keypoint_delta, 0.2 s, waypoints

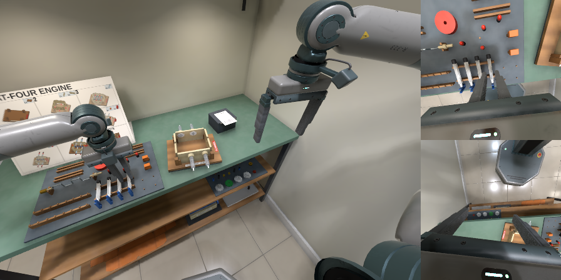R 202 304 350, 0 100 0, -97 0 -23, 128. L -317 508 340, 0 100 0, 90 0 43, 23. Base. Head -13 43. Camera 577, 0 69 73, 100 0 0

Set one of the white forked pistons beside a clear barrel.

R500500500500500500500500500 L500513500 B500500500
